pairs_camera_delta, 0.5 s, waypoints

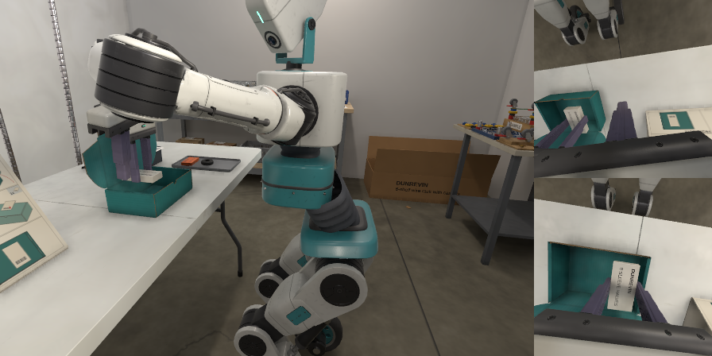R -384 -10 927, -2 94 33, -21 32 -92, 54. L -337 -10 708, -15 86 48, -20 45 -87, 0. Base. Camera 1157, 2 -94 -33

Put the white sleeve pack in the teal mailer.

R: position x=-1 y=+44 z=+17 grip=-6 | L: position x=+0 y=+0 z=+0 grip=+1 | base forward=+0 left=+0 turn_left=+0.0
